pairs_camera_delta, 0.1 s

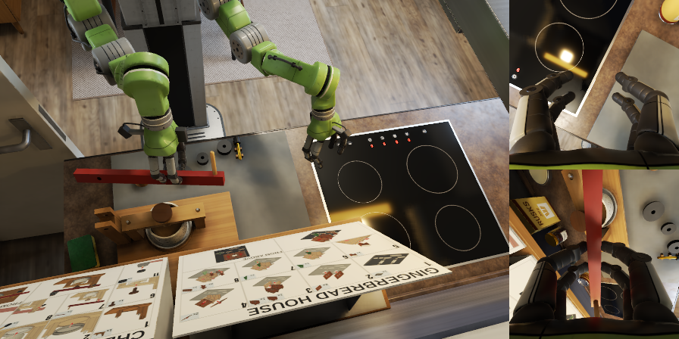R -192 10 818, 2 71 70, 7 -70 71, 14, tips 19 -15 146, 18 15 146, -18 15 146, -18 -15 146. L 210 -44 1032, 18 68 71, -79 53 -31, 61, tips 18 39 147, 18 -38 147, -18 -39 147, -18 38 147. Base. Camera 1057, 9 -39 -91

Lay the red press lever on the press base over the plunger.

R: position x=+8 y=+24 z=-4 rotation rx=+9.0 ry=-8.9 rz=-6.2 grip=-14 thumb thumb_x=+0 thumb_y=+19 thumb_z=-9 index index_x=+0 index_y=-27 index_z=-13 middle middle_x=+0 middle_y=-27 middle_z=-13 ring ring_x=+0 ring_y=+26 ring_z=-14 | L: position x=+0 y=+0 z=+0 rotation rx=+0.0 ry=+0.0 rz=+0.0 grip=-1 thumb thumb_x=+0 thumb_y=+0 thumb_z=+0 index index_x=+0 index_y=+0 index_z=+0 middle middle_x=+0 middle_y=+0 middle_z=+0 ring ring_x=+0 ring_y=+0 ring_z=+0 | base forward=+0 left=+0 turn_left=+0.0
